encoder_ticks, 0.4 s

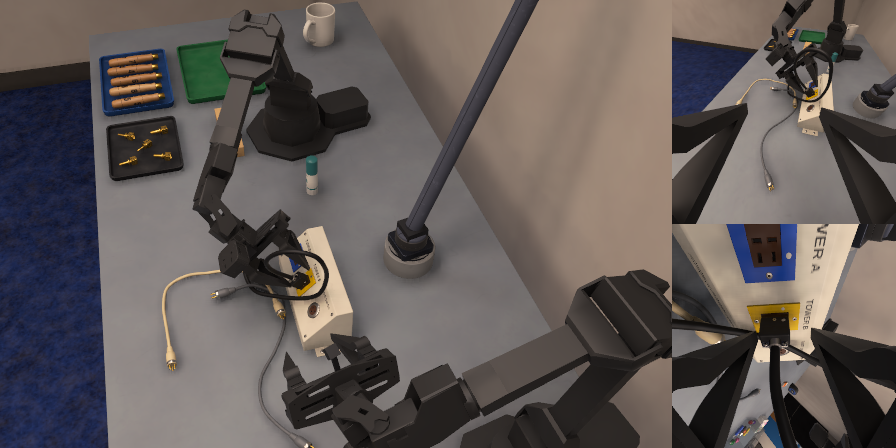R joints 50 32 86 57 70 -44, 247 9 88, -56 56 -61, -69 10 72, 49. L joints 5 -17 126 69 75 74, 320 264 248, 4 -91 -42, -100 -4 -1, 66. Camera 511 722 1034, -30 -62 -73, -91 42 1
2622,2408,3028,2700,2839,1543,49,2103,1855,3485,2828,2906,2893,66

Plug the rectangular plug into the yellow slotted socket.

2554,2350,3064,2677,2898,1531,49,2103,1855,3485,2828,2906,2893,66
